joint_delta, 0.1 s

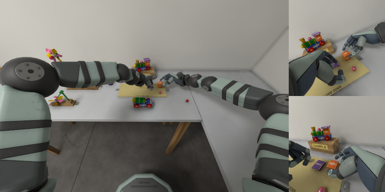R joints 108 41 54 81 3 -14 -11, 655 -113 44, 1 82 -57, 100 -1 1, 24, tips 12 14 104, 12 65 105, 5 37 62, -8 34 55. L joints 126 11 50 89 24 0 8, 599 -52 58, 0 -54 -84, -100 0 0, 14, tips 14 -20 91, 14 -58 92, 5 -37 62, -8 -34 56. Torso joints 541. Base. Head 0 47. Camera 135 -1 474, 68 0 -73, 0 -100 0

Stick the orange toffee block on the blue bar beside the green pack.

R487499508499500507493501t500501500i500499500m500500500r500500500 Lt500500500i500500500m500500499r500500500
